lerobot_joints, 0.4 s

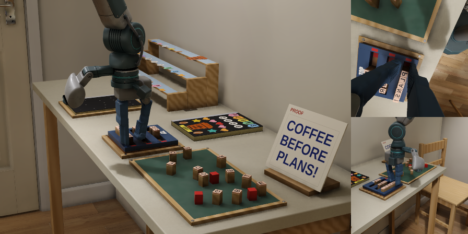R joints -13 56 93 -1 31 -57, 604 132 29, 0 -1 -100, -94 33 0, 21. Torso joints 266. Camera -233 -922 502, 66 69 -30, 73 -69 0
{"j1.pos": -13.2, "j2.pos": 55.6, "j3.pos": 93.3, "j4.pos": -0.8, "j5.pos": 30.8, "j6.pos": -57.0, "grip.pos": 23, "t1.pos": 265.6}

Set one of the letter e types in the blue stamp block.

{"j1.pos": -11.7, "j2.pos": 52.2, "j3.pos": 95.3, "j4.pos": 0.0, "j5.pos": 32.5, "j6.pos": -61.6, "grip.pos": 23, "t1.pos": 265.6}
